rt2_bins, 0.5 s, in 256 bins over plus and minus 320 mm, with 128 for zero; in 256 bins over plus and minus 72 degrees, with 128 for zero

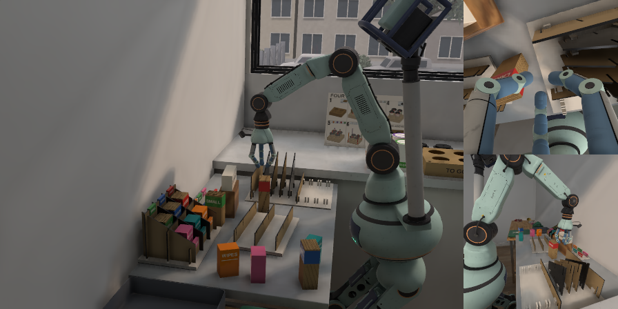R 413 -112 164, -5 2 -100, -82 -57 3, 25, tips 0 -20 146, 17 10 147, -18 10 147. Base. Camera 451 1712 750, 4 -96 -29, -100 -5 1

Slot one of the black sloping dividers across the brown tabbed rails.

0 119 83 130 124 129 67 211 128 128 128 128 128 128 128 128 128 128 128 128
